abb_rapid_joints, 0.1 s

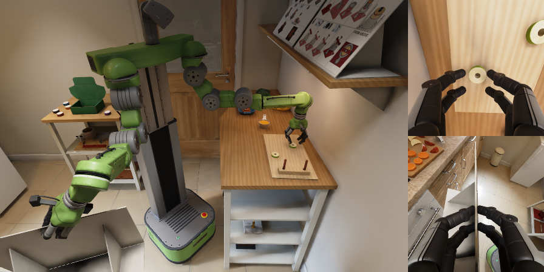R joints 37 13 85 18 76 144 -91, 362 -624 1124, -44 -53 -72, -87 45 20, 0, tips 19 -6 145, 18 8 146, -18 8 146, -18 -5 146. L joints 36 30 52 14 40 -118 44, 537 529 915, 0 0 -100, -76 -65 0, 38, tips 19 27 146, 18 -27 147, -18 -27 146, -18 27 147. Torso joints 721. Base. Camera 947 -553 1662, -62 56 -55, 70 72 -5
T_ROB_R: MoveAbsJ [37.0,13.0,85.3,18.3,75.8,143.8,-90.7], vmax, fine, tool0;
T_ROB_R: g_MoveTo 0.0;
T_ROB_R: Set_thumb [18.6,-5.6,145.3];
T_ROB_R: Set_index [18.4,7.7,145.5];
T_ROB_R: Set_middle [-18.4,8.0,145.6];
T_ROB_R: Set_ring [-18.4,-5.2,145.7];
T_ROB_L: MoveAbsJ [36.1,30.0,51.7,14.1,39.8,-118.2,44.2], vmax, fine, tool0;
T_ROB_L: g_MoveTo 37.7;
T_ROB_L: Set_thumb [18.9,26.9,146.2];
T_ROB_L: Set_index [18.4,-26.8,147.0];
T_ROB_L: Set_middle [-18.4,-27.0,146.2];
T_ROB_L: Set_ring [-18.4,26.8,147.0];
Set_torso [720.8];
Set_base [0.0,0.0,0.0];

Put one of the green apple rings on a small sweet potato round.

T_ROB_R: MoveAbsJ [36.9,13.1,85.3,18.2,75.7,143.9,-90.7], vmax, fine, tool0;
T_ROB_R: Set_thumb [18.9,6.4,139.3];
T_ROB_R: Set_index [19.4,-14.4,133.5];
T_ROB_R: Set_middle [-19.4,-15.9,130.8];
T_ROB_R: Set_ring [-17.4,13.9,135.7];
T_ROB_L: MoveAbsJ [36.1,29.9,50.8,15.7,40.3,-119.0,44.5], vmax, fine, tool0;
T_ROB_L: g_MoveTo 37.6;
T_ROB_L: Set_index [18.4,-26.7,147.0];
T_ROB_L: Set_middle [-18.4,-27.1,146.2];
T_ROB_L: Set_ring [-18.4,26.7,147.0];
